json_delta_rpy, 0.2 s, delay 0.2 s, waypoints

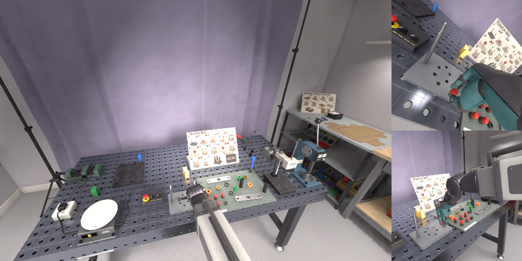R 653 113 928, -1 -1 -100, 100 -2 -1, 9, tips 15 35 122, 24 60 122, 6 59 122, -8 28 64, -17 31 56. Base. Camera 44 161 1720, 88 -11 -47, -12 -99 0

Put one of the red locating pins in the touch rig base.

{"arm": {"position": {"x": 15.4, "y": 28.0, "z": -14.7}, "rotation": {"roll": 0.6, "pitch": 0.1, "yaw": -1.6}, "grip": 0.00, "thumb": {"thumb_x": 2.0, "thumb_y": 15.1, "thumb_z": -6.0}, "index": {"index_x": -1.7, "index_y": -8.0, "index_z": -1.9}, "middle": {"middle_x": -0.5, "middle_y": -6.6, "middle_z": -2.7}, "ring": {"ring_x": -0.2, "ring_y": 0.1, "ring_z": -1.4}, "little": {"little_x": 0.7, "little_y": 0.0, "little_z": 1.0}}}
